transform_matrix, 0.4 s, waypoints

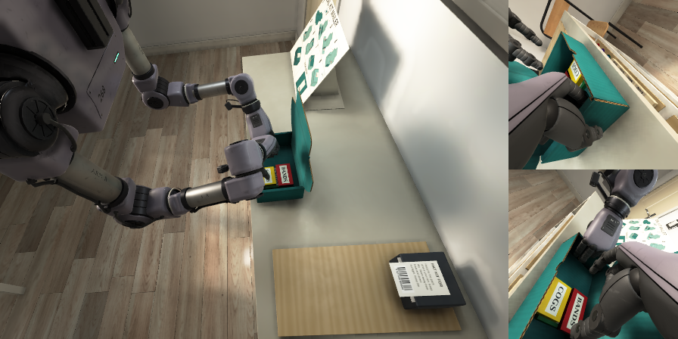R 406 -43 917, 31 1 -95, 10 99 4, 54, tips 15 -1 124, 25 93 126, 5 43 74, -11 40 66, -27 38 59. L 409 108 830, 35 10 -93, -4 99 9, 4, tips 13 -38 123, 21 -57 124, 5 -57 124, -12 -44 55, -28 -40 50. Base. Camera 389 -488 1559, -3 55 -83, 100 -6 -8
right matrix: -0.945 0.098 0.313 0.406 0.106 0.994 0.009 -0.043 -0.310 0.042 -0.950 0.917; gripper: 0.054; thumb: 0.015 -0.001 0.124; index: 0.025 0.093 0.126; middle: 0.005 0.043 0.074; ring: -0.011 0.040 0.066; little: -0.027 0.038 0.059
left matrix: -0.936 -0.039 0.349 0.409 -0.004 0.995 0.102 0.108 -0.351 0.094 -0.932 0.830; gripper: 0.004; thumb: 0.013 -0.038 0.123; index: 0.021 -0.057 0.124; middle: 0.005 -0.057 0.124; ring: -0.012 -0.044 0.055; little: -0.028 -0.040 0.050
base: 0.000 0.000 0.000

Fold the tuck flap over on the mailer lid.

right matrix: -0.953 0.144 0.267 0.407 0.168 0.983 0.069 -0.050 -0.252 0.110 -0.961 0.927; gripper: 0.050; thumb: 0.015 0.003 0.124; index: 0.025 0.089 0.126; middle: 0.005 0.044 0.074
left matrix: -0.940 -0.029 0.341 0.405 0.005 0.995 0.097 0.110 -0.342 0.093 -0.935 0.820; gripper: 0.000; thumb: 0.019 -0.063 0.113; index: 0.020 -0.048 0.121; middle: 0.005 -0.045 0.120; ring: -0.012 -0.042 0.056
